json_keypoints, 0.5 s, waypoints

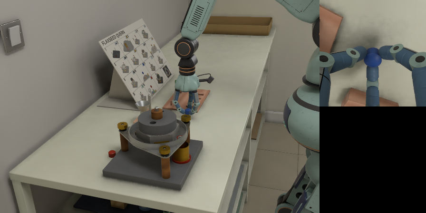R 459 -1 37, 0 0 -100, 1 100 0, 20, tips 0 -18 146, 15 9 146, -16 9 145. Base. Camera 87 1248 647, 33 -85 -41, -94 -34 -5
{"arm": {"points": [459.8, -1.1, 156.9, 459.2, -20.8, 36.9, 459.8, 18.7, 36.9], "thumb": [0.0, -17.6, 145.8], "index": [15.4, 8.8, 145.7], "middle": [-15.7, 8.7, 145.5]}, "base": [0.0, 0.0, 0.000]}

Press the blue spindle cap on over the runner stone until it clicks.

{"arm": {"points": [462.6, 27.6, 171.7, 461.9, 15.2, 51.7, 462.3, 40.1, 51.7], "thumb": [0.0, -12.4, 143.7], "index": [8.9, 4.3, 142.6], "middle": [-8.8, 4.9, 142.5]}, "base": [0.0, -0.1, 0.000]}
